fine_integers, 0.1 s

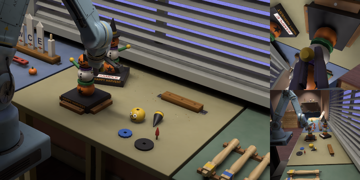R 475 -40 143, 37 29 -88, -87 -23 -44, 11. Camera -616 -949 817, 73 50 -46, 58 -81 5
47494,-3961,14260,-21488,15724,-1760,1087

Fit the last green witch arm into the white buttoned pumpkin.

47525,-3239,13853,-21487,15717,-1747,41
